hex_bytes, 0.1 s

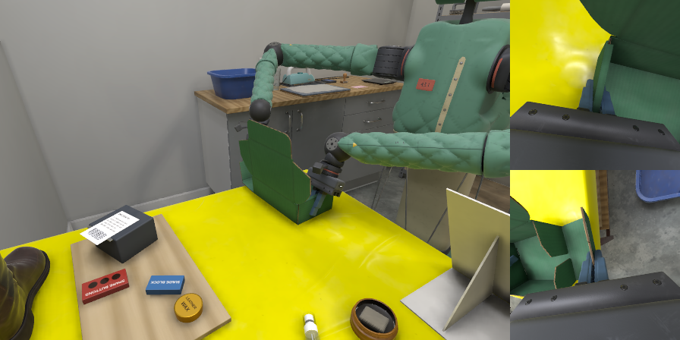R -1 457 990, -9 91 -40, -56 29 78, 3. L 166 488 716, -37 89 -26, -58 -1 81, 9. Base. Camera 1267, -1 44 90, 100 1 0

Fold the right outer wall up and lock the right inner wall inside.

8097BB7B475E8027CCFFF800800800800800800F50800800800
